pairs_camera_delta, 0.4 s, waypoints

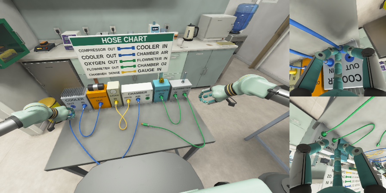R 356 8 642, -37 24 90, -87 25 -43, 18, tips 0 -34 147, 7 4 147, -8 4 147. L -490 119 701, 1 19 98, -98 20 -3, 6, tips 0 23 144, 5 -3 147, -5 -1 147. Base. Camera 1485, 0 -71 -70

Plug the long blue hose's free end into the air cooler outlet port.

R: position x=+0 y=+0 z=+0 grip=-1 thumb thumb_x=+0 thumb_y=-1 thumb_z=+0 index index_x=+0 index_y=+0 index_z=+0 middle middle_x=+0 middle_y=+1 middle_z=+0 | L: position x=-10 y=-27 z=+9 rotation rx=+3.8 ry=+3.0 rz=+3.9 grip=+29 thumb thumb_x=+0 thumb_y=-27 thumb_z=-14 index index_x=-36 index_y=+21 index_z=-38 middle middle_x=+36 middle_y=+20 middle_z=-37
